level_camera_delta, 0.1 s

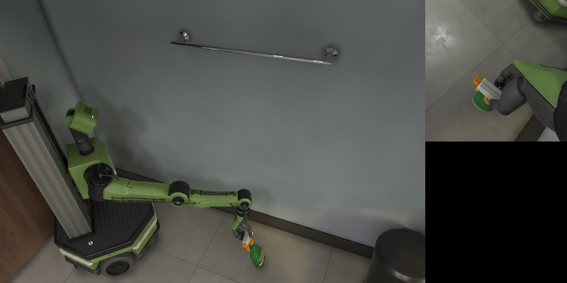R 12 1456 998, 49 84 -22, -85 52 11, 20, tips 15 34 123, 21 70 125, 4 68 125, -12 65 121. Camera 1684, -7 65 76, 99 11 0

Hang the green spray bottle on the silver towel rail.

R501474501500500499485t505534482i498476492m500482493r500495498
